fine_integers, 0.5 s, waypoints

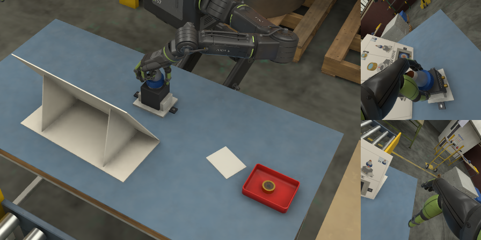R 581 -178 1192, 0 0 -100, 100 0 0, 96, tips 15 -12 123, 21 106 124, 4 106 125, -13 107 122, -28 104 102. L 393 244 973, 0 0 -100, -48 88 0, 63, tips 15 -8 124, 24 -86 125, 6 -86 125, -10 -40 66, -21 -39 60. Base. Camera 1202 1122 2069, -50 -46 -73, -70 71 2
58051,-17815,119194,-22220,-22191,34,9600,1494,-1202,12307,2111,10564,12424,394,10632,12533,-1255,10667,12163,-2815,10435,10224,39294,24381,97346,-7727,30446,-8,6322,1526,-771,12445,2381,-8590,12519,598,-8596,12525,-997,-4007,6593,-2133,-3922,5975,0,0,0

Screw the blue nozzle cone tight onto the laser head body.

58066,-17826,119186,-22222,-22194,13,9600,1492,-1201,12307,2113,10562,12425,393,10631,12533,-1256,10666,12164,-2816,10434,10224,39000,24568,97269,-20447,23901,18,6308,1544,-794,12446,2380,-8600,12518,593,-8655,12527,-951,-4069,6577,-2109,-3924,5979,-12,-14,0
